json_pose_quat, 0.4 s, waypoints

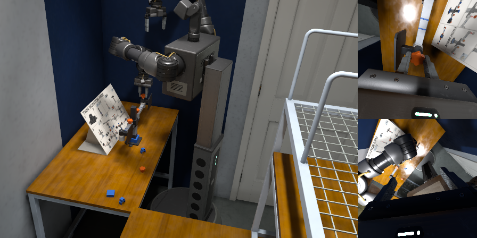R 330 -80 1481, 0 0 -100, -40 -92 0, 110. L 397 -72 1030, -1 0 -100, 97 25 -1, 32. Base. Camera -619 1626 2013, 35 -79 -50, -89 -44 7
{"right": {"position": [0.330, -0.080, 1.481], "rotation": [0.002, -0.979, 0.206, 0.000], "gripper": 0.110}, "left": {"position": [0.397, -0.072, 1.030], "rotation": [0.002, -0.612, -0.791, 0.002], "gripper": 0.032}, "base": [0.000, 0.000, 0.000]}

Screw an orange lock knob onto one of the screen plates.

{"right": {"position": [0.330, -0.081, 1.481]}, "left": {"position": [0.397, -0.072, 1.028], "rotation": [0.002, -0.858, -0.514, -0.001], "gripper": 0.000}}
